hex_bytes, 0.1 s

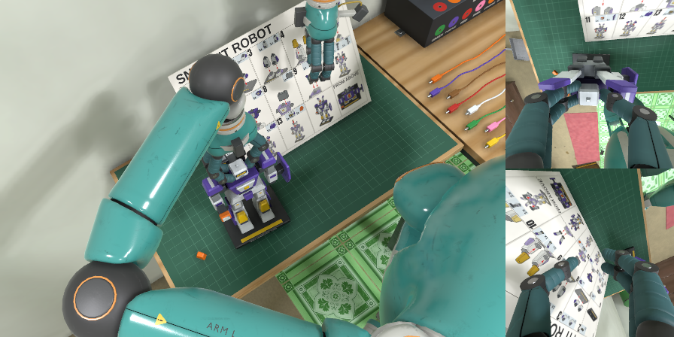R 44 667 582, -9 99 -13, 15 -12 -98, 34, tips 0 -26 146, 12 25 147, -12 25 146. L -107 672 367, -2 100 -1, 91 3 42, 24, tips 0 21 144, 12 -20 146, -12 -20 145. Base. Camera 898, -11 88 47, 99 12 0

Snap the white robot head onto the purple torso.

800800800800800800BB480080080080080080080080080080B8057BD800800800ECB80088084580078F82580078F832800800800
